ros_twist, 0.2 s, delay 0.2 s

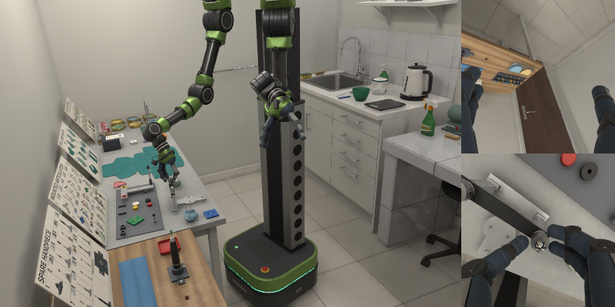R 555 -38 916, 1 -1 -100, 34 -94 1, 22, tips 0 -20 145, 12 19 146, -12 20 147. L 390 562 1230, 41 46 -79, -38 87 31, 126, tips 0 75 145, 12 -74 147, -12 -74 147. Base. Camera 1191 1431 1705, -51 -76 -40, -81 59 -8

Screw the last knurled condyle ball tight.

right_twist: {linear: {x: -0.003, y: -0.001, z: -0.001}, angular: {x: -0.03, y: -0.02, z: 1.97}}
right_gripper: {position: 0.023}
right_thumb: {thumb_x: 0.000, thumb_y: 0.000, thumb_z: 0.000}
right_index: {index_x: 0.000, index_y: 0.000, index_z: 0.000}
right_middle: {middle_x: 0.000, middle_y: 0.000, middle_z: 0.000}
left_twist: {linear: {x: 0.000, y: 0.000, z: 0.000}, angular: {x: 0.00, y: 0.00, z: 0.00}}
left_gripper: {position: 0.126}
left_thumb: {thumb_x: 0.000, thumb_y: 0.000, thumb_z: 0.000}
left_index: {index_x: 0.000, index_y: 0.000, index_z: 0.000}
left_middle: {middle_x: 0.000, middle_y: 0.000, middle_z: 0.000}
cmd_vel: {linear: {x: 0.000, y: 0.000}, angular: {z: 0.00}}
